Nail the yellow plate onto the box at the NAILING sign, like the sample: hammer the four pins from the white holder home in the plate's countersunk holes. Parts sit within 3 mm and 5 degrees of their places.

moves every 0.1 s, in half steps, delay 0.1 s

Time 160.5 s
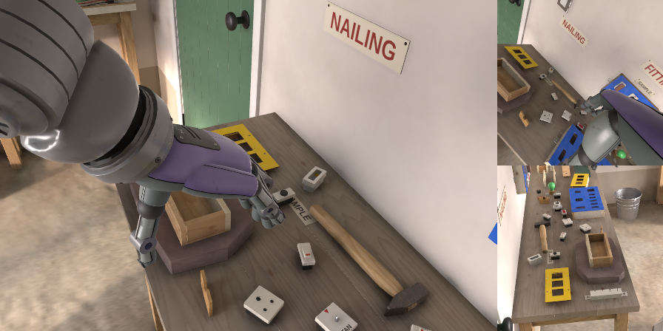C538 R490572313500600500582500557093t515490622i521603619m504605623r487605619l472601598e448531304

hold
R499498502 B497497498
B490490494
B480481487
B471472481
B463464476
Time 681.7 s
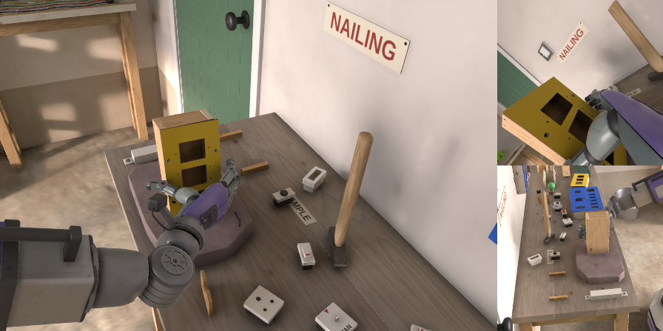C538 R478617389457509590590500543093t515470610i521618610m504619614r488619611l471614589e453606323

Ri500495503m500495503r500496503l500496503
Ri500495503m500494503r500495503l500495504
Ri500495503m500494503r500496503l500495504
Rm500495503r500496503l500494504
Ri500496502m500496502r500496503l500495504
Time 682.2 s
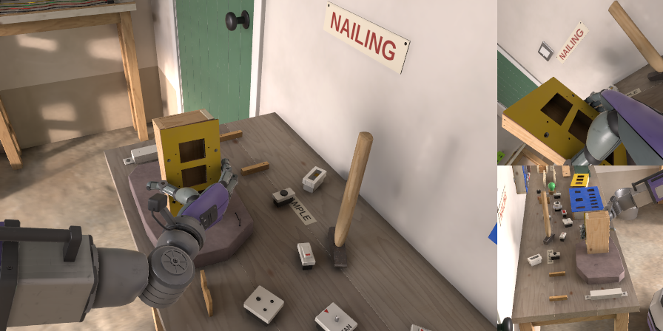C538 R478617389457509590590500543093t515470610i521610615m504610619r488613615l472607595e453606323

Ri500496502m500496502r500494503l500496503
Ri500496502m500496502r499493503l500497502
Ri500502499r499498501l500497502
Rm500497501l500497502
Rm500497500
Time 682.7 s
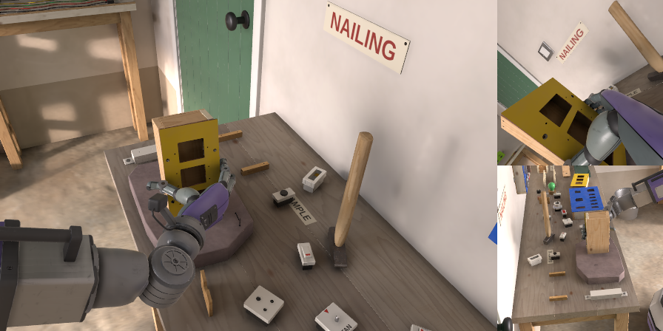C538 R478617389457509590590500543093t515470609i521608616m504605622r487607619l472601599e453606323

Rm500494500
Ri500501500m500494500l500501499
Rm500494500
Rm500499500r500498501l500499500
Rt500509506i500494502m500496501r500497501l500499500
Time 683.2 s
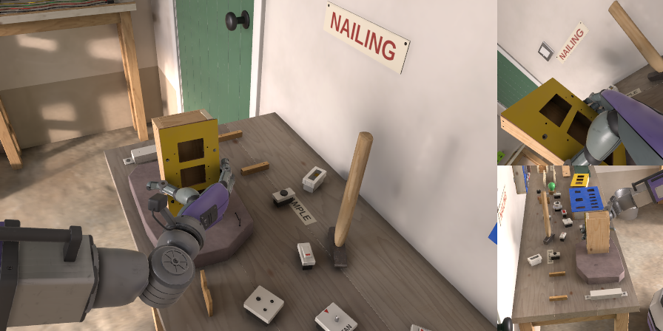C538 R478617389457509590590500543093t515470609i521611615m504599622r487608618l472601599e453606323

Rt500520511i499488504m500493501r500495502l500501499
Rt501528511i499484504m500490501r500494502l500504498
Rt502524507
Rt501521506i500485504m500484499r501495501
Rt501526504i500484505m500482498l500499501
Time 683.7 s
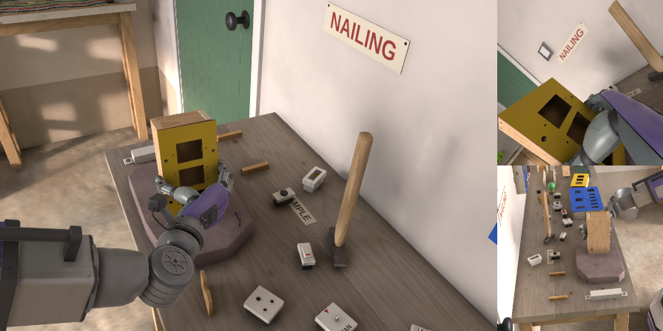C538 R478617389457509590590500543093t516487621i521600619m504595623r487603620l472603597e453606323

R499498497t499528502i500483504m500482498l500498501
Ri500482504
Rt498528502i500479504
Rt497527502r500497501l500501499
hold
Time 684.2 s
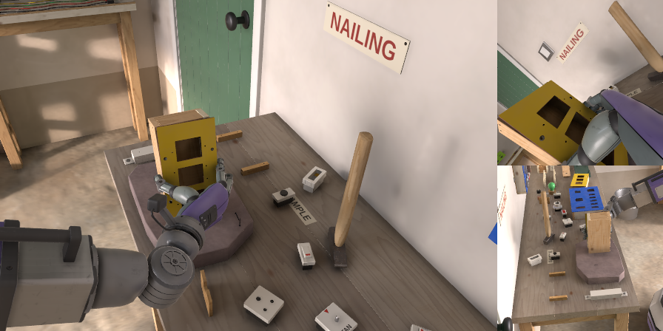C538 R478617389457509590590500543093t517487621i521603619m504593623r488601620l472601598e453606323

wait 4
Rt496526502l500501500
hold
hold
Rt495526502m500483499l500498501
hold
hold
R500488500t495525502l500501500
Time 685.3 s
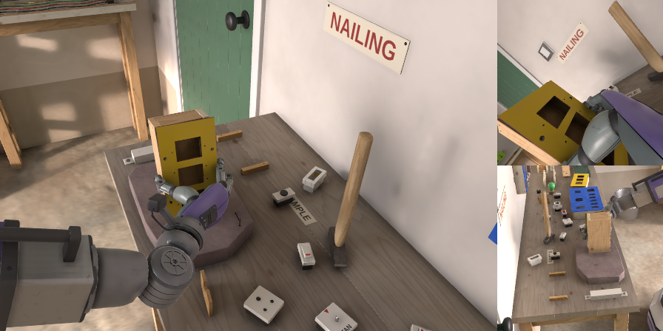C538 R478617389457509590590500543093t517487621i521602619m504593623r488601621l472602598e453606323

R500476500498500499500
R498464499493500496500
R498460499486500493500l500499501
R498466499478500490500
R499478502471500486500
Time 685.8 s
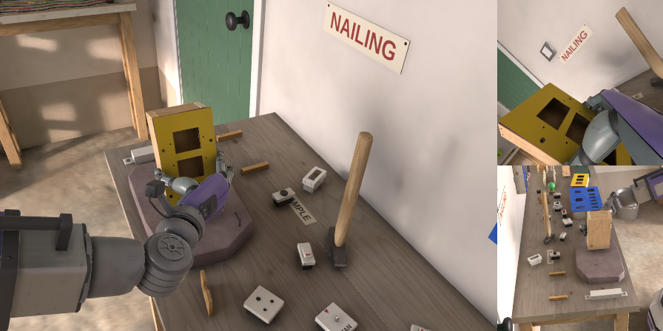C538 R478612389457514589590500543093t514487621i521602619m504594623r488602620l472602598e452599323

R499486502466500482500
R498488503466500482500t499524502m501482499r499495501l500499501
R499490502465500484500
R499492502465500484500
R497498501465500484500
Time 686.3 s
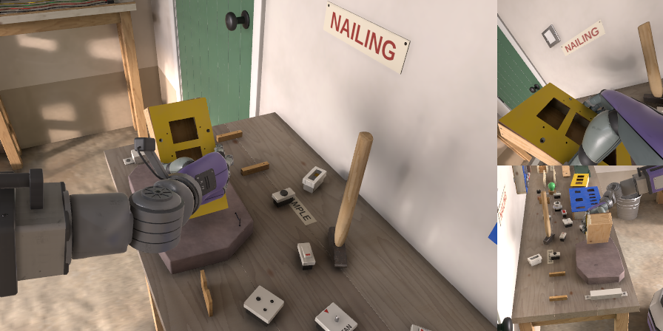C538 R478610390461544581590500543093t514487621i521602619m504594623r487601620l472601599e450585326

R497504501464500481500t499523502l500499501
R497506501464500481500
R497506501466500482500
R497508501466500482500
R497510501466500482500r500496501l500499501
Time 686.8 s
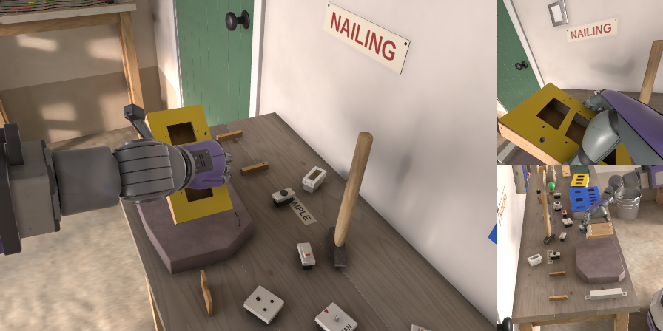C538 R478612390470571563590500543093t515487621i521602619m504593623r487601620l472599600e447575332

R496510499465500484500
R496512499465500484500
R494516498464500481500
R493520496464500481500t498522502i499479504r500496501l500498501
R492526495463500483500
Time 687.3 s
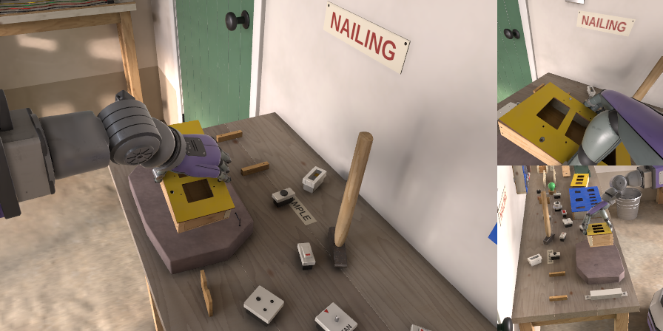C538 R477616389482590539591500542093t516487621i521602619m504593623r487601620l472599600e442570341

R492528495465500484500
R490530493466500482500
R488530490468500484500
R483528482473498487500
R478524476479498491500t496522502m502482499
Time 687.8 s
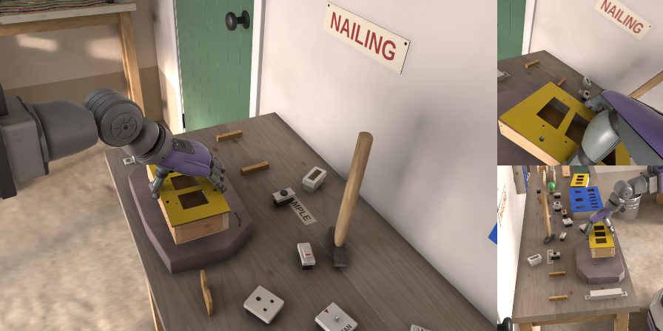C538 R475625387496599510591500542093t516487621i521602619m504593623r487600620l472597601e435572350

R478522476489500495500
R483520482
R492518490498500499500
R498516496
Rt495521502
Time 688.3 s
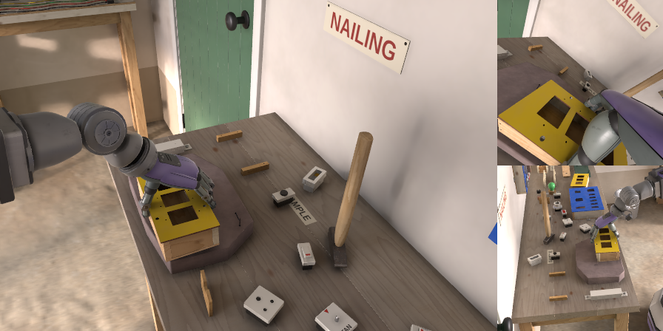C538 R471631383500600500591500542093t516487621i521602619m505593624r487600621l472597601e430577350

R501502498
hold
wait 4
R501496498498498499500
R502494497498496499500
R505496496498492499500
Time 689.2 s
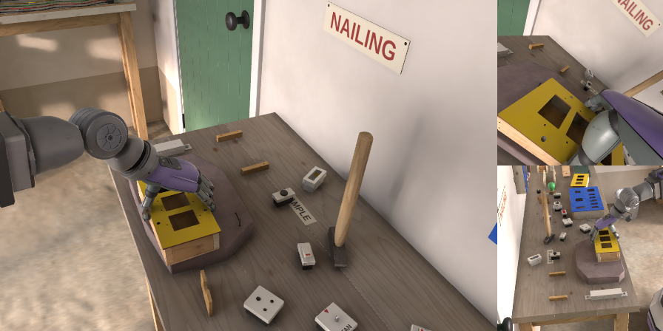C538 R472632383500600500590500543093t516487621i521602619m506593624r487600621l472597601e430578350

R508498496500490500500
R508502496
R502504497
hold
hold
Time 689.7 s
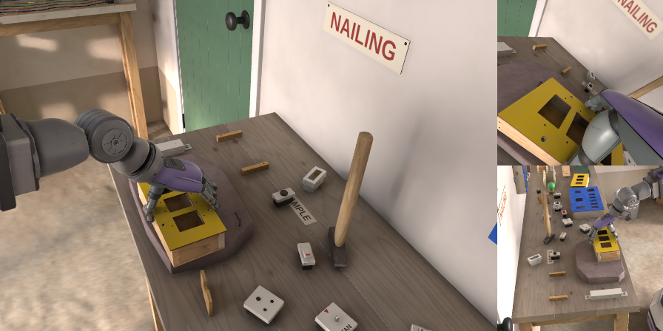C538 R473632382500600500588500548093t516487621i521602619m506593624r487600621l472597601e432578349

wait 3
Rt500511502i500490503m499491500r500498500
Rt500501500i500501500m500501500r500501500
Rt500499500
Rt499499499l500501500
R501500498t499499499i500499500m501500500r500501500l500501499
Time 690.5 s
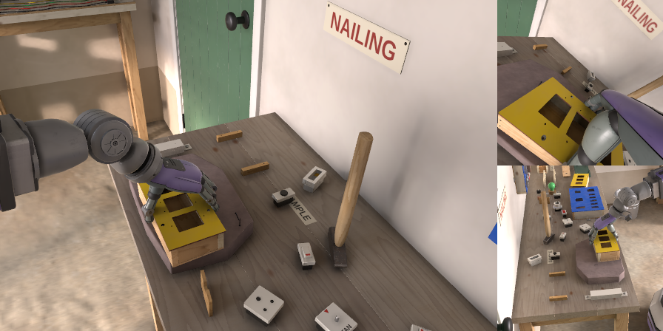C538 R473633382500600500588500548093t516485620i521605618m505596624r487602620l472597601e432578349

Ri500500499m500501500l500502499
Rt503496497i500505497m500505500r500505498l500504498
Rt503492495i500509494m499513497r501507497l500511493
Rt498488494i500512492m499517494r501510494l500510493
Rt496490494i500510492m499517491r501512493l499512491
Rt498495495i500506496m499510494r500508495
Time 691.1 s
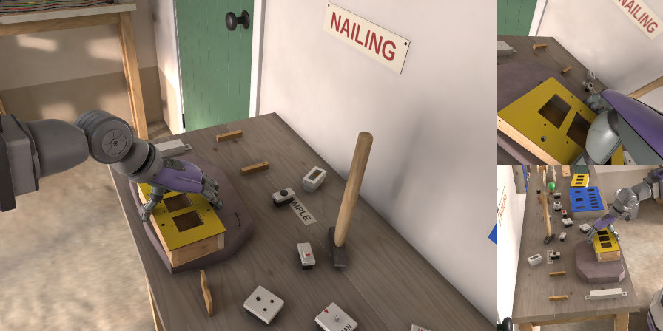C538 R473633382500600500588500548093t517477615i521613613m505607621r488609617l472607595e432578349

Rt500499498m499508495r500508495
Rt501502501l499503497
hold
Rt501503502
hold
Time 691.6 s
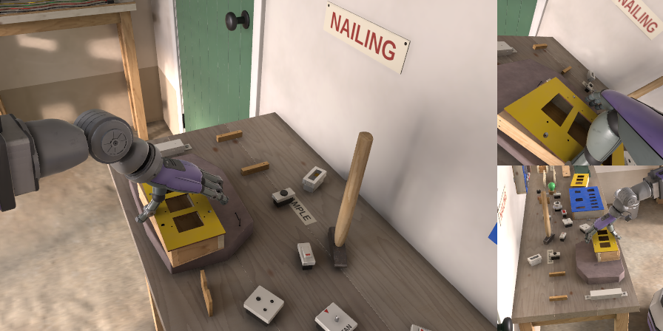C538 R473633382500600500588500548093t515471612i521619609m504620613r488620610l471615588e432578349

hold
hold
hold
hold
hold
hold
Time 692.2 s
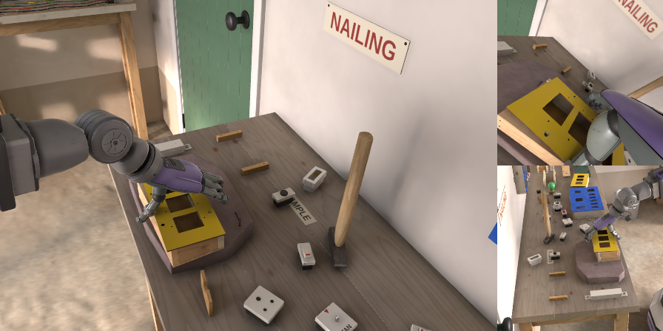C538 R473633382500600500588500548093t515472612i521619609m504621613r488621610l471615587e432578349

R499488497
R499474497
R501454498
R502440501t500500501
R506430513
R510430525500504500500t500500502
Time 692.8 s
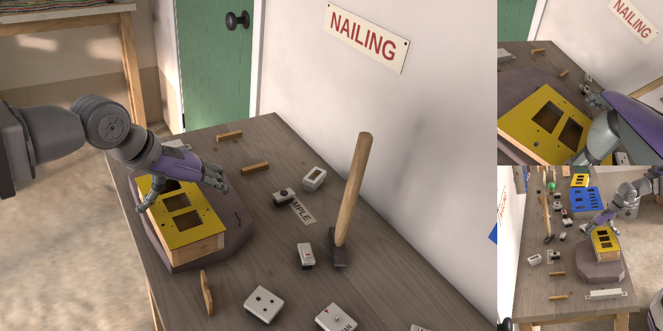C538 R473625382500600500588500548093t515473613i521619609m504621613r488621610l471615587e432572349

R517432540500506500500t500500501
R518440545500508500500
R517454540500506500500
R511470527503504499500
R505484511
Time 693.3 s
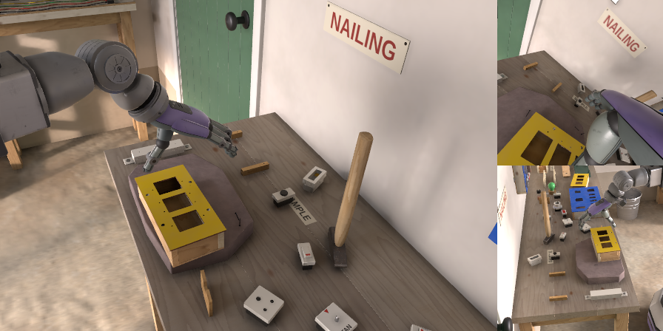C538 R476610392500600499590500544093t515473615i521619609m504621613r488621610l471615587e435560358

hold
R499498497500500500500
hold
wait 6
R502498497
hold
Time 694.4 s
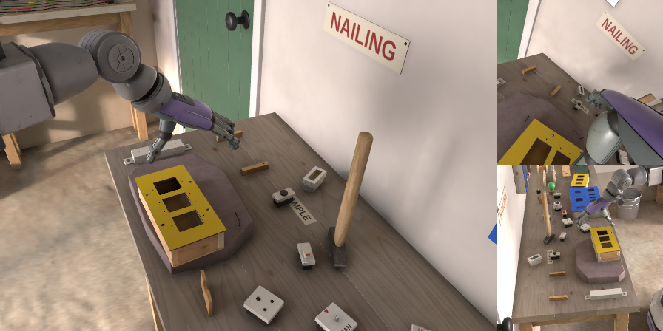C538 R477608393500600500590500543093t515473615i521619609m504621613r488621610l471615587e436558360

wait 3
Rt500502501i500498502m500494502r500499500
Rt500506504i498493505m500470505r499481507l500494505
Rt500512506i496488508m501438496r500443503l502468516
Rt500514506i495487507m502428477r502421481l507436507
Rt503511504m502447471r504435468l510429483
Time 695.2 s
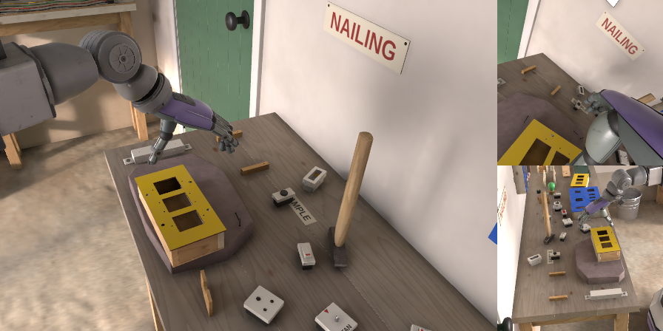C538 R477608393500600500590500543093t515479618i519613614m504590618r487599617l471606595e436558360

Ri498495502r503466470l508450473
Rm501493490
Rt498500499m500497495
R499500497t497502500i500498501r501497493l502497492
R497500501500492500500t497505500i500495502m500499498
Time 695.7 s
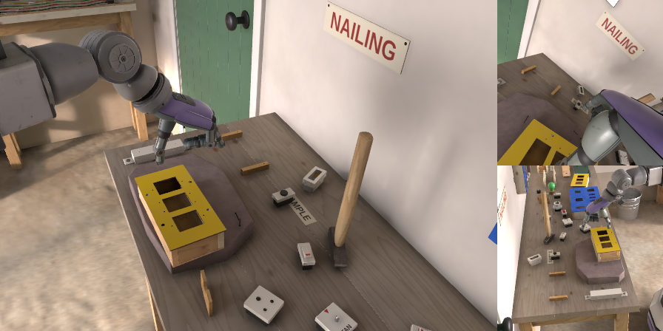C538 R477608393500600500590500543066t518490622i515604618m506538589r491533585l480534577e436558360

R497502505500484500500t499508500i500492502l501499496
R496502509500472500500t500510500i500491503r500500498
R496504514500464500500t500510499i500491501
R495504516500462500500t500511493i500492496
R495506516500460500500t500511488i500491491
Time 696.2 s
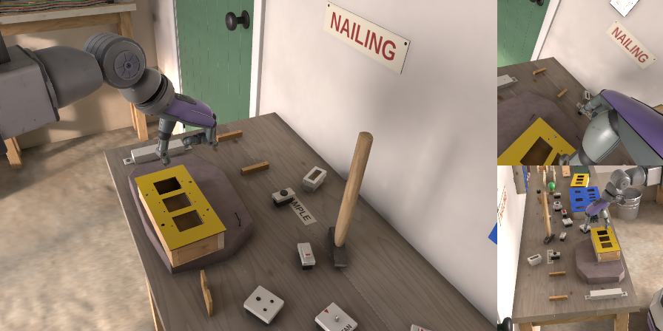C538 R477609395500600500582500558049t515501622i515593621m506536587r492531579l482532571e438559359

R495506516502460501500t500509487i500490486
R496506514502460501500t501509490i501490487
R495504516502460501500t501510493i501490492
R493504514500462500500t501511496i501490497
R495506516500460500500t501511497i501490499
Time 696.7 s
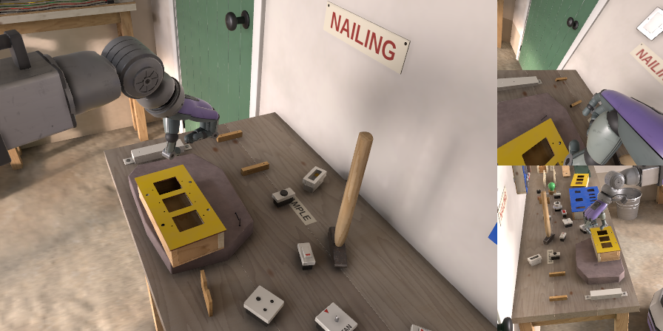C538 R475611400500600500558500582025t516517607i516577606m506536587r491531579l482532571e443561358

R496506514500460500500t501511498i501490499
R496506514502460501500t501509499i502490499
R493504514502460501500t500507500i500495500
R495504516502460501500t500505500i501495499
R495504516500460500500t500497500r500500499l501500500
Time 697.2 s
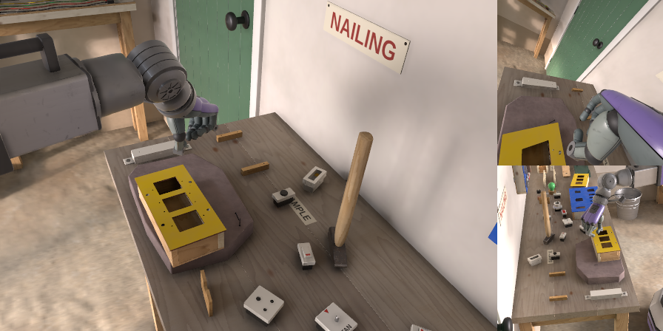C538 R474613404500600500527500596003t518532604i518563605m506536587r491531579l482532571e451562360

R495506516500462500500t501501498i502491496m500499497r500499496l501500497
R495508516500460500500t500497500i500499500m501500500r500500499l501500500
R496510514502460501500t500502501m500500501l500500501
R496514514502462501500t499502500
R496518514500462500500
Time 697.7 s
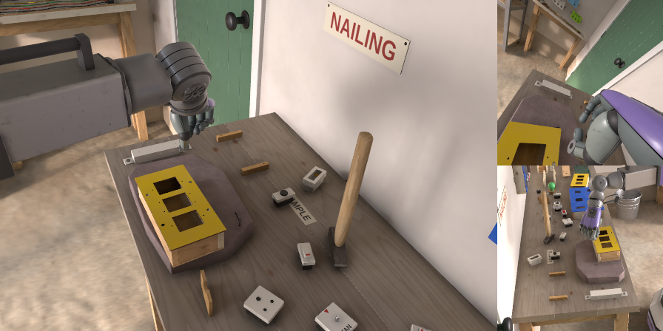C538 R473615409501600500492500600000t518533604i519559604m507536586r492531577l482532570e459564365

R496522514500460500500t500502500
R497522512499460502500
R497524512499460502500
R496522514500462500500
R496524514500462500500
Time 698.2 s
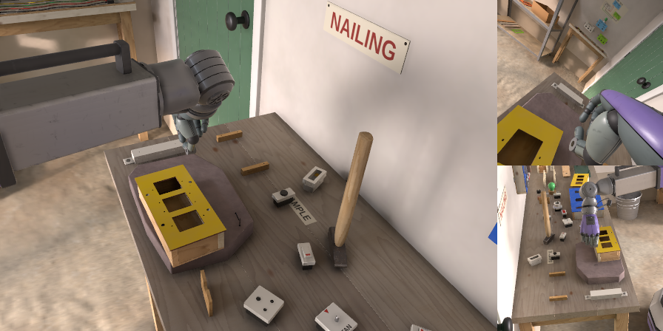C538 R472620412500600500459500591000t518536604i519560604m506536587r492532578l481532571e467569372

R497530512500462500500
R497536512500464500500
R497544508500476500500
R499550502500488500500
R499546497
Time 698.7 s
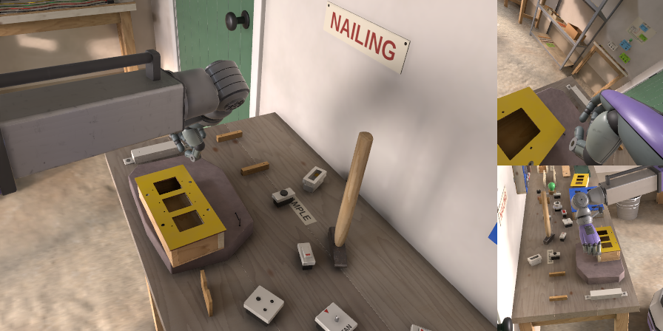C538 R471629416501600500434500575000t518536604i519560604m506536587r492532578l481532571e473576381

R499534497
R499518497
hold
hold
hold
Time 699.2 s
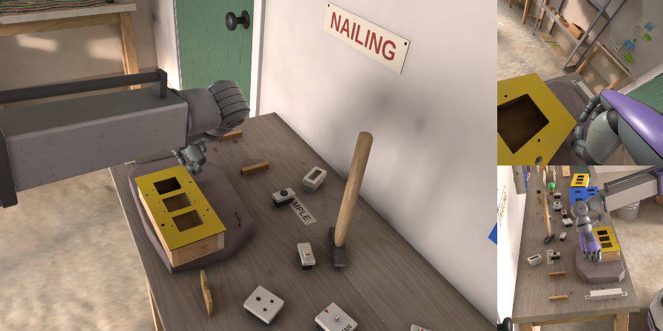C538 R471637416500600500433500574000t518536604i519560604m506536587r492532578l481532571e473583382

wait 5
R499504497
R498510499
R498516499
R498518496
R499518497
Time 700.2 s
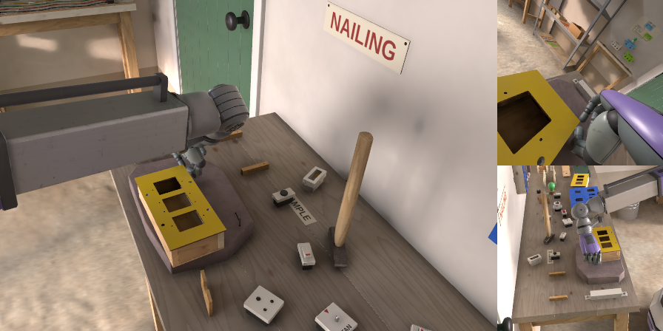C538 R471640416500600500433500574000t518536604i519560604m506536587r492532578l481532571e473585382

R499514497
hold
R499500497
R499498497
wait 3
R497498498
hold
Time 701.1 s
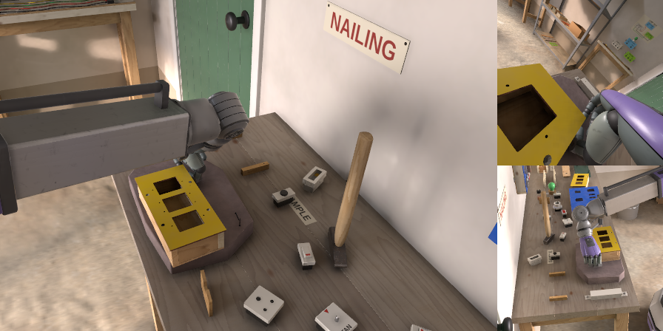C538 R471642416500600500433500575000t518536604i519560604m506536587r492532578l481532571e473588382

hold
hold
R499500497
R499502497
R499504497
R499504497
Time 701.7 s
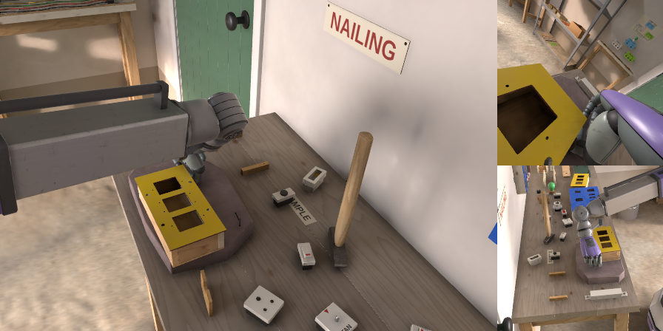C538 R471643416500600500433500575000t518536604i519560604m506536587r492532578l481532571e473588382

hold
R499502497
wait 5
Rt500499500i499501501
R499504497
hold
R499502497i499501502
hold
hold
Ri499502502
hold
hold
Rt500503500i500499500
Rt500503499i500498499m500500499l501500500
Rt501506497i501494497m500499496r500499496l501500497
